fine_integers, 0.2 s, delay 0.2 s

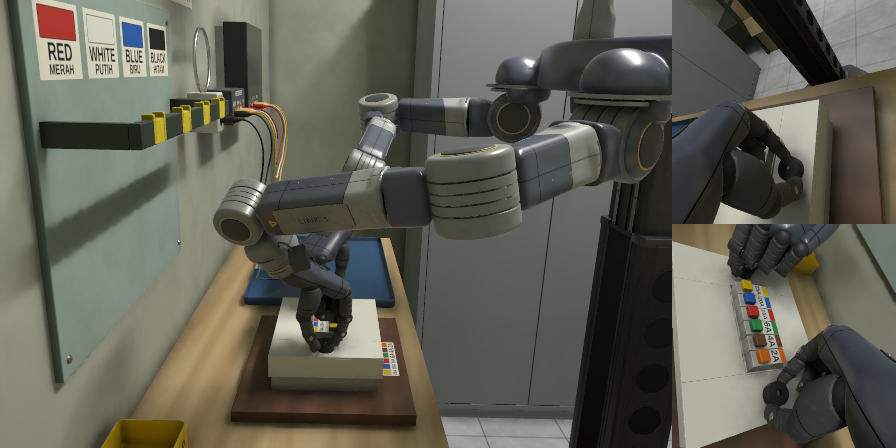R 468 47 95, 0 0 -100, 65 76 0, 12, tips 15 28 125, 15 65 126, 7 43 74, -10 40 66, -21 39 59. L 471 218 94, 0 0 -100, 86 50 -1, 9, tips 16 -31 123, 15 -65 125, 7 -45 63, -10 -43 56, -22 -42 51. Base. Camera 468 980 483, -1 -96 -26, -100 1 2
46780,4679,9491,-10805,-29456,-26,1162,1502,2763,12462,1510,6511,12573,656,4339,7399,-986,4006,6638,-2096,3936,5947,47086,21770,9438,-15621,-27233,93,941,1610,-3077,12346,1490,-6526,12524,681,-4510,6296,-1049,-4320,5552,-2199,-4151,5077,0,0,0

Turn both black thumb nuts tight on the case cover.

46683,4661,9485,-19652,-24513,53,0,1602,3863,12162,1719,5280,12231,660,4351,6992,-984,4006,6180,-2014,3942,5528,47082,21787,9464,-15653,-27201,84,0,1188,-3746,12142,1688,-5280,12191,681,-4440,6263,-1074,-4355,5528,-2154,-4147,5074,0,3,0
